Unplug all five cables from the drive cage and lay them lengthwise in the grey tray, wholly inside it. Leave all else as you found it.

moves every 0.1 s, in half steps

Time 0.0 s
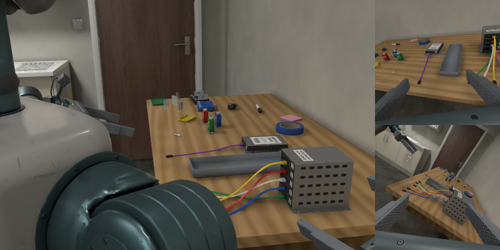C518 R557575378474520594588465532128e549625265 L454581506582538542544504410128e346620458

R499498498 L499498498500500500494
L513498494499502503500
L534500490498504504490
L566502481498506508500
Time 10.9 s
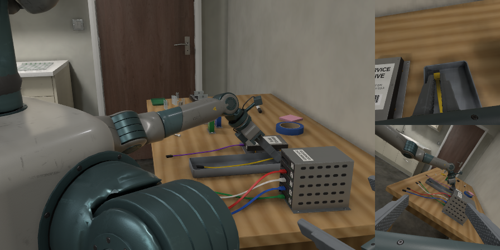C518 R557575378474520594588465532128e548625265 L574621533569572509513500401013e456578481

hold
hold
L497496499500500500510
L497496499500500500509
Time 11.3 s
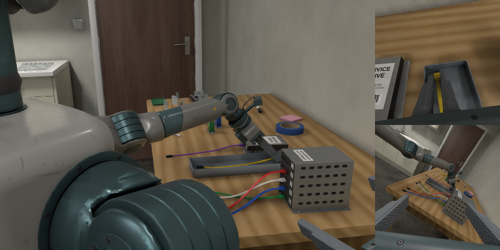C518 R557575378474520594588465532128e548625265 L574621533568572509513500401023e456578481

hold
hold
L489486498e498506501
L481468496
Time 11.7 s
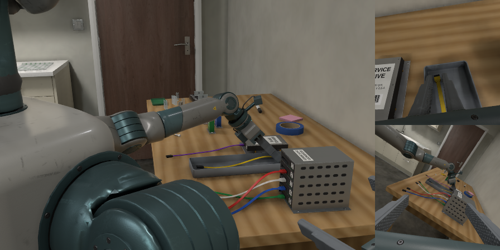C518 R557576378474520594588465532128e548625265 L573620533568572509513500401022e456578481

L465444489
L451420475
L443414451499502503504
L441424422499504503500
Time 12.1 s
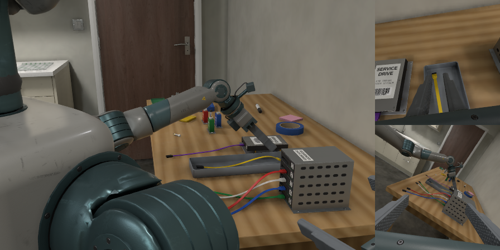C518 R557575378474520594588465532128e548625265 L566608528568573509513500401026e446579486

L444438401499506506503
L447450387499506506500
L449454383497506507503
L451458379497506507500
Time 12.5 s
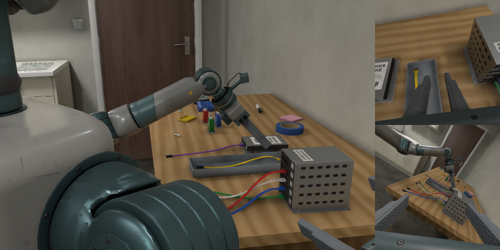C518 R557575378474520594588465532128e548625265 L558600512566574508511501401032e436581490

L455464377497506507500
L462468373e494504502
L474478370499504506500e510510494
L489488367
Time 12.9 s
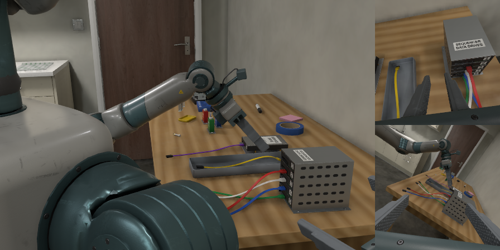C518 R557575378474520594588465532128e548626265 L552594488564576506509501400032e433582491

L503502375
L516516390
L523530421
L531544456
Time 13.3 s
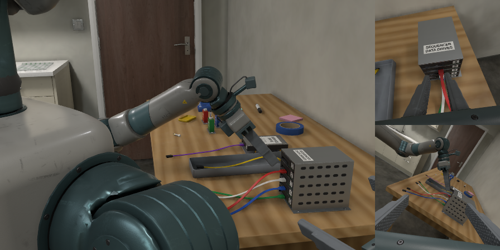C518 R557575378474520594588465532128e549625265 L554596472564577506508501400032e439585488

L533548484
L527544497
L516528499
L507512500
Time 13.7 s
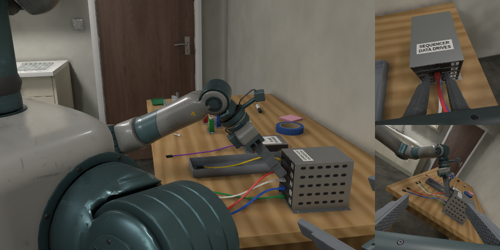C518 R557575378474520594588465532128e549625265 L559604470563577505508500400032e442588485

hold
hold
hold
L497498499500500500468
hold
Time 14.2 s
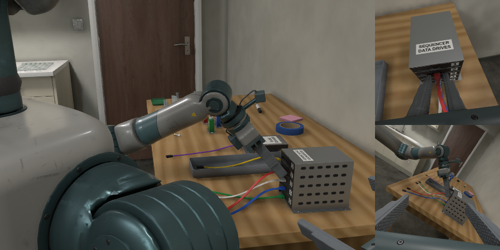C518 R557575378474520594588465532128e549625265 L560605470563577505508500400025e442589485

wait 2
L493498500
L485498498
L473494498
L459488495
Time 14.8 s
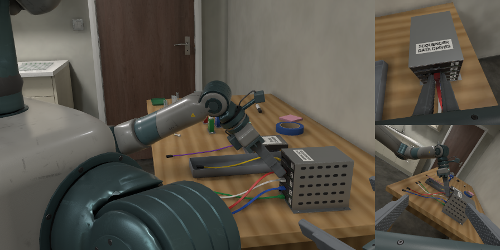C518 R558576378474520594588465532128e549625264 L559605470564577506508501400013e441589485

L452464492
L459430488498502501500
L465406482
L458392475498500504500
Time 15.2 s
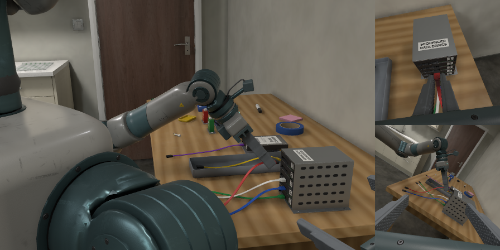C518 R557575378474520594588465532128e549625265 L552596468563577505508500400013e438585488

L445392466499500506500
L431396459
L422406455500500504500
L415416452500500504500
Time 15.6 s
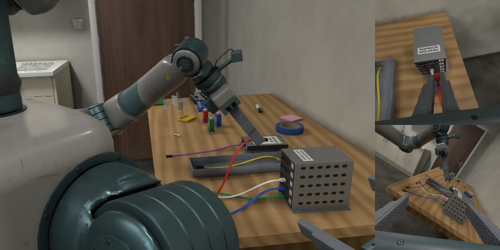C518 R557575378474520594588465532128e549625265 L543580463562578505508500400013e438574491

L422430455499500506500e481430519
L436446463e482436516
L456464476e486452511
L477482486e490476506
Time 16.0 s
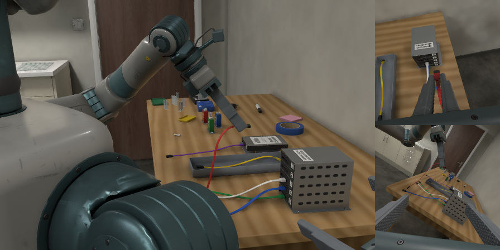C518 R557576378474520594588465532128e549626265 L530568455560580505508500400013e435563494

L490492495e500492500
Le500498500
hold
L497498499500500500500
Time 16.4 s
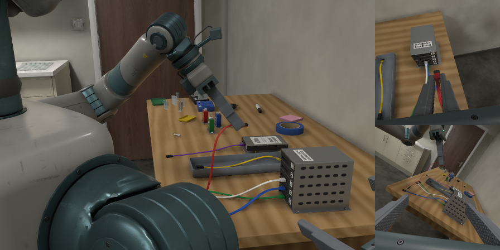C518 R557576378474520594588465532128e549626265 L529567454560580504508500400013e435562494

hold
hold
hold
L498468511
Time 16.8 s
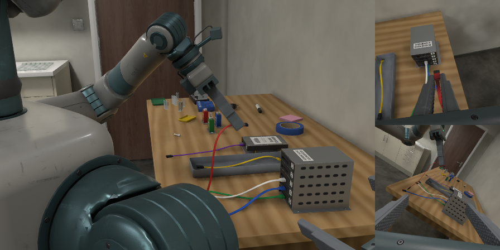C518 R557575378474520594588465532128e549626265 L529567454560580504508500400013e435562494

L499440524
L500422540
L499424555502498499500
L500440574
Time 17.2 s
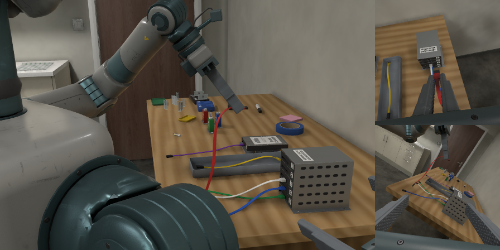C518 R557575378474520594588465532128e549626265 L530558459559580504508499400013e435555495

L501458587501498497500
L502478596501498497500
L501490599502496496500
L501496599502496496500
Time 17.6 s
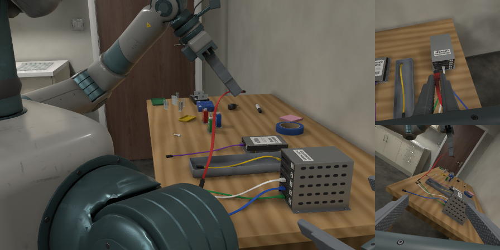C518 R557575378474520594588465532128e549626265 L530551476560580505509500400013e430553496

L501498599
L501498599500498496500
L502498600
L502498600501496494500
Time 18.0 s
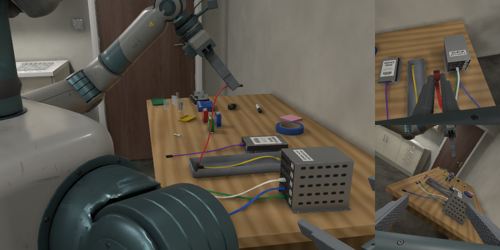C518 R557575378474520594588465532128e549626265 L531551491561579506510499400013e426554498

L501498599
L501498599502496496500
L500498597502496496500
L501498587
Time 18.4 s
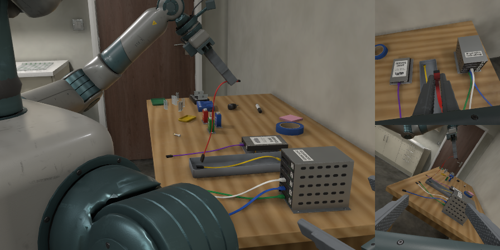C518 R557575378474520594588465532128e549626265 L532551510563577507511499401013e424553498

L501500575
L499512558501498497500
L501530542
L507558526
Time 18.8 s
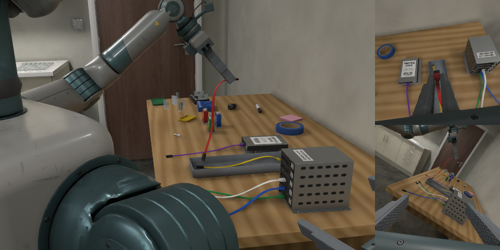C518 R557575378474520594588465532128e549626265 L533553521564577508513499401013e424553498

L521578515502498499500
L554580511502500496500
L587572511
L609566511501500494500
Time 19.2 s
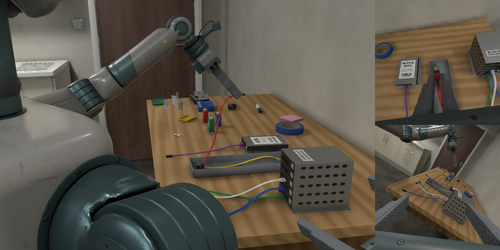C518 R557575378474520594588465532128e549626264 L540567524565576508513500401013e428560497

L617570508
L612580505501498494500
L603590501
L587606495501498494500
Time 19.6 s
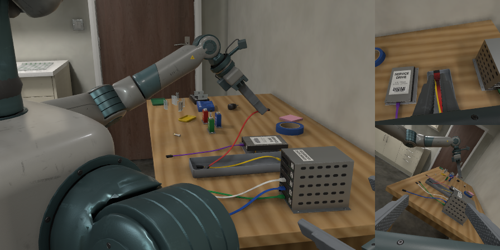C518 R557576378474520594588465532128e549626264 L558578525566575508512499401013e443564491

L571616493
L559624488502498496500
L549628488e540566463
L537628488
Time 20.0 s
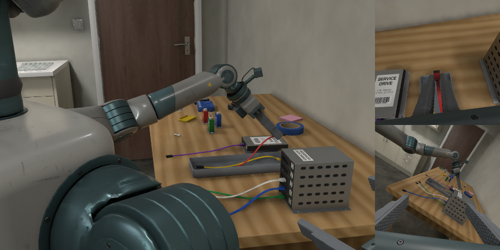C518 R557575378474520594588465532128e549626264 L572601524567574509513500401013e450573486

L526620488501500497500
L512598492
L504568495
L499534498
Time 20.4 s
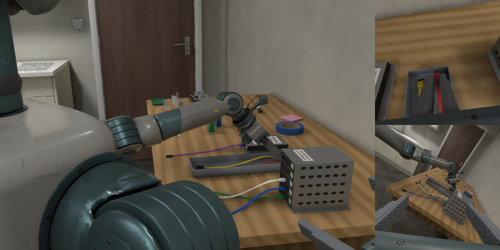C518 R557576378474520594588465532128e549625265 L575618523568573509513500401013e453582481

L497512499
hold
hold
L497498499
hold
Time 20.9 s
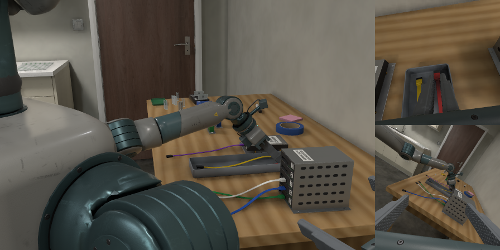C518 R557575378474520594588465532128e549625265 L576621523568573509513500401013e453583481

L497498499500500500510
L497496499500500500509
hold
hold
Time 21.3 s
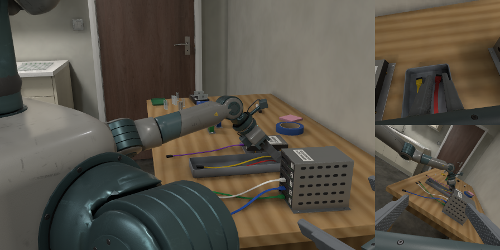C518 R557575378474520594588465532128e549625265 L576621523568573509513500401022e453583481

hold
L489484498
L479464497
L461438487
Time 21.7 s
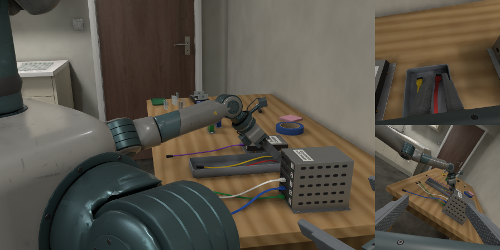C518 R557576378474520594588465532128e549625265 L574619522568573509513500401022e451583482

L444418472500502500505
L432420446499504503500
L428434420499506506504
L428452399498506508500
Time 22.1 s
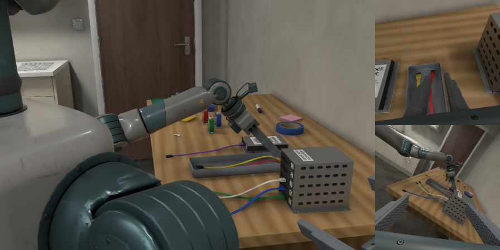C518 R557575378474520594588465532128e549626265 L566608517568573509513500401031e441582488

L431462388498506508503e450514515
L436470382497506507500
L447476375497506507500
L463484372
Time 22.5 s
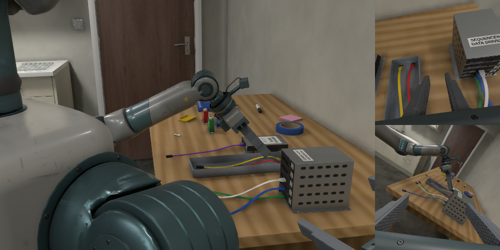C518 R557575378474520594588465532128e549626265 L554601496565576507510501400034e433584490

L482492367498504504500
L500506377
L515520393
L525536427
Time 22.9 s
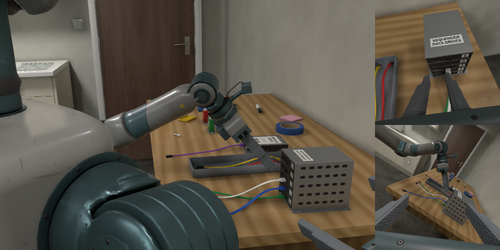C518 R557575378474520594588465532128e549625265 L553601475564577505508500400034e436587488

L532548461
L531548485
L527540497
L516524499
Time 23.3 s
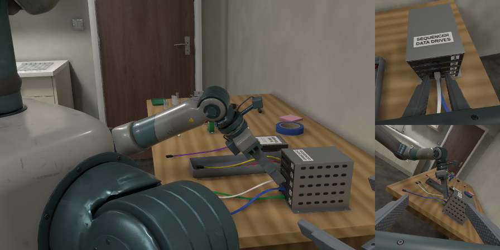C518 R557576378474520594588465532128e549625265 L558609470563577505508500400034e440591485

hold
L500502500
hold
hold
hold
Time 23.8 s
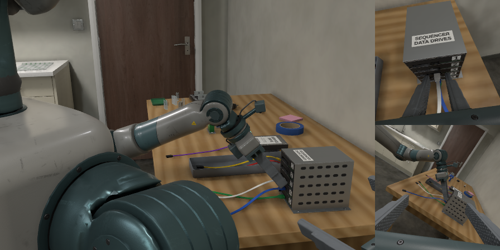C518 R557575378474520594588465532128e549625265 L560611470563577505508500400034e441592484

L497498499502500499466
hold
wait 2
L494498499
L486498500
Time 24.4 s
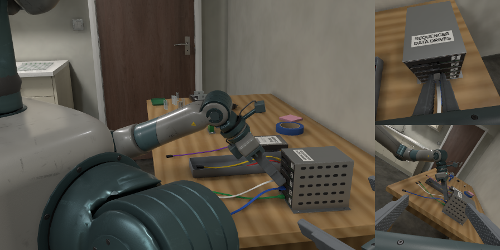C518 R557575378474520594588465532128e549625265 L560611470564577505508500400013e440592484

L476494499
L461484499
L451462501499500503500
L454424503
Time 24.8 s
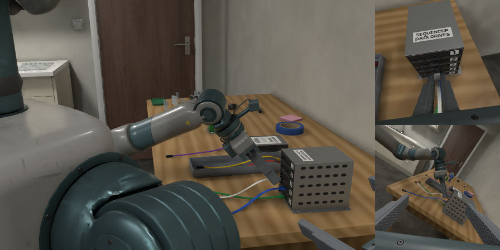C518 R557575378474520594588465532128e549625265 L555609470564577505508500400013e437591486

L459398507
L454382513499502503500
L441378519
L424384522499502506500
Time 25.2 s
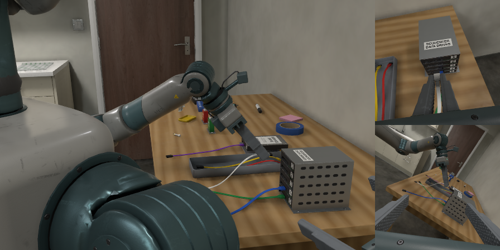C518 R557576378474520594588465532128e549625265 L549593471563577505508500400013e435581491

L413392527
L407400529
L407412529499500503500
L421430524
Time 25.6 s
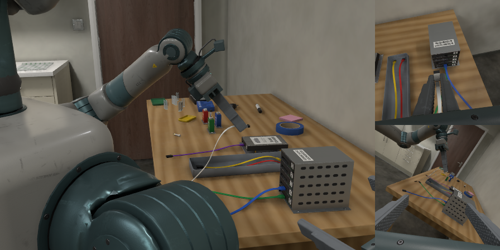C518 R557575378474520594588465532128e549626265 L534575476562578505507500400013e426570496

L440450517499500503500
L466472510
hold
hold
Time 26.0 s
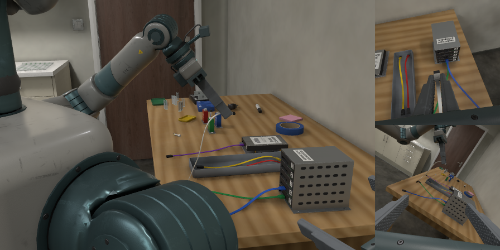C518 R557575378474520594588465532128e549626265 L525567479561579504507500400013e421566498

hold
hold
hold
hold
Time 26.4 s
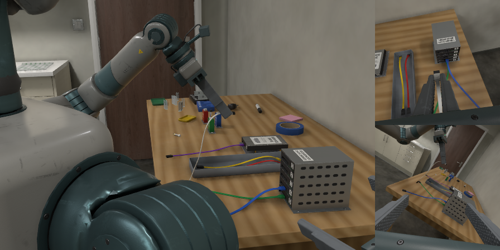C518 R557575378474520594588465532128e549625265 L525567479561579504507500400013e421566498

hold
L497470507
L500442514500498500500
L502422525
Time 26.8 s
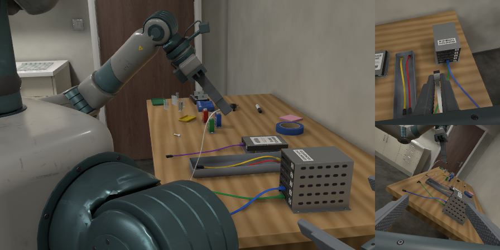C518 R557575378474520594588465532128e549625265 L525565480561579504507500400013e422563498

L504428533
L507442545501498497500
L509460556
L511478562501496497500
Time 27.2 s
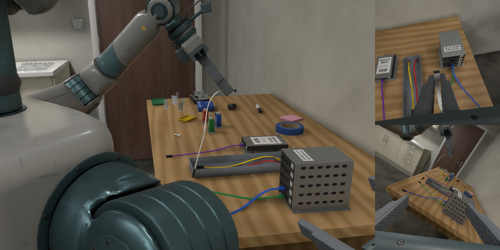C518 R557575378474520594588465532128e549625265 L527553487561579505508500400013e424556498

L511490562502496496500e506502498
L511496562502496496500e506506498
L511498562e502506499
L509498563501496497500
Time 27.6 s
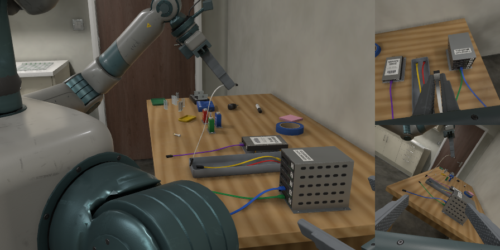C518 R557575378474520594588465532128e548625265 L529552496562578506510500400013e425556498

L511498562501496497500
L511498562
L510498560501496497500
L509498556
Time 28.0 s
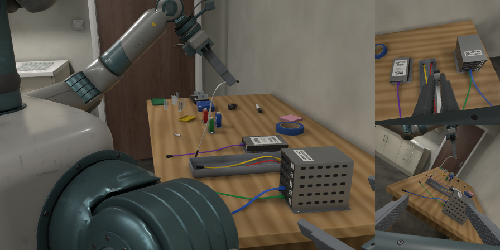C518 R557575378474520594588465532128e548625265 L532552509563578507511500401013e425555498

L508500547502498496500
L506512536
L504530526
L510556515
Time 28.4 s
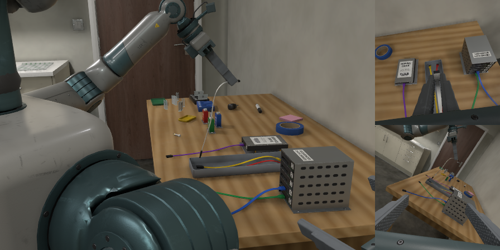C518 R557575378474520594588465532128e548625265 L533554516564577508512500401013e425555498

L523574509499498498500
L553576509501498497500
L586570512
L608566514501500494500
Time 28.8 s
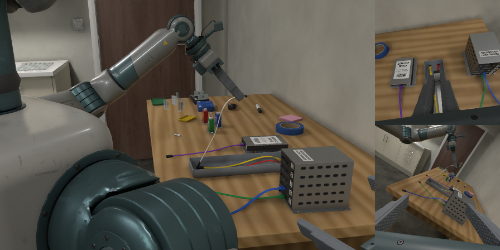C518 R557575378474520594588465532128e548625265 L541567518564576508513500401013e429562496

L616570518
L608580521501500494500
L599590525503498493500
L583606526
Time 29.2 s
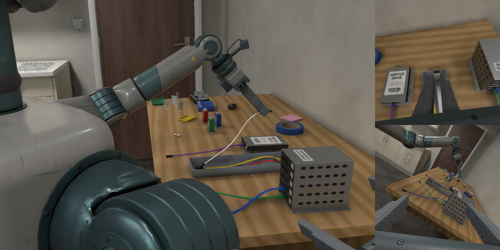C518 R558576378474520594588465532128e548625265 L561580521566575508512500401013e443565491

L568616525501498494500
L554624525
L542628525502500496500
L530626521
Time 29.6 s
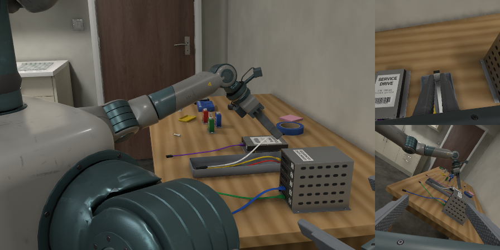C518 R557575378474520594588465532128e548625265 L572601526567573508512499401013e451573485

L520618516
L509594511e522544474
L503566505
L498534501
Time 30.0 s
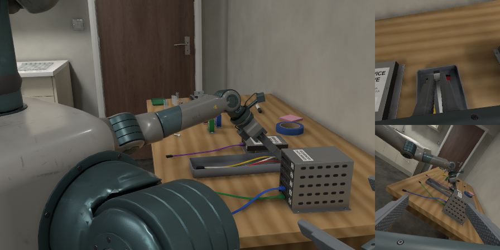C518 R557576378474520594588465532128e548625265 L575619528568573509512500401013e455580481

hold
L497502499
hold
hold
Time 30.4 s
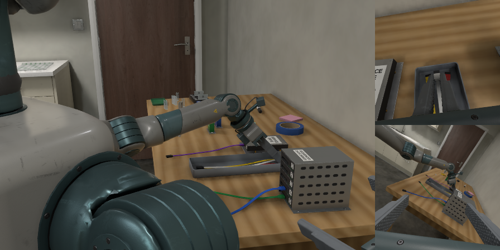C518 R557575378474520594588465532128e548625265 L575621528568573509513501401013e455582480

hold
L497496499500500500510
L496496498499500498509
hold
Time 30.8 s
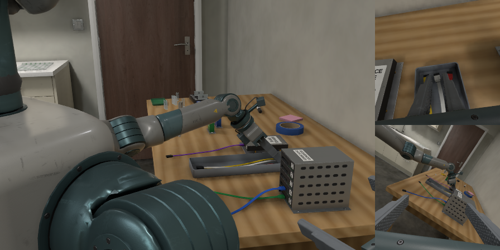C518 R557575378474520594588465532128e548625265 L575621528568573509513500401022e455581480

L497498499
L497498499500500500500
L489482498
L477460493
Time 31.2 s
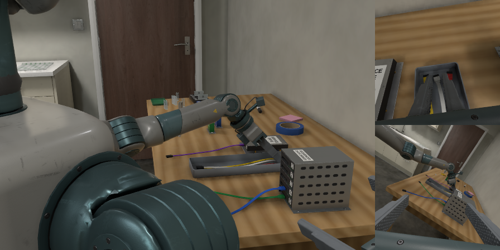C518 R557575378474520594588465532128e548625265 L574620528568573509513500401022e454582481

L458434482
L440420462501502502505
L431432433499504503500
L430456405499504506503
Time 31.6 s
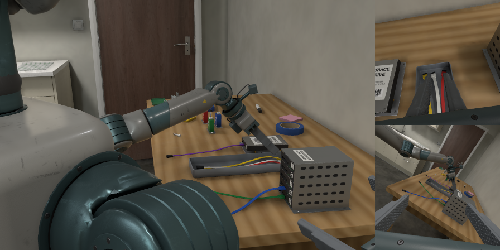C518 R557575378474520594588465532128e548625265 L566609522568573509512501401027e444582487

L433478384497506507500
L437488374497506507503
L443494370497506507500
L451498368497506507500e477530498
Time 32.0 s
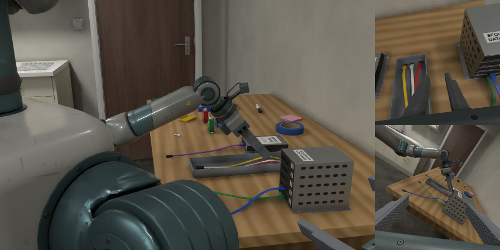C518 R557575378474520594588465532128e548625265 L557606505566575507510501401034e433587490

L466500365
L484502363498504504500
L502510373
L516520388
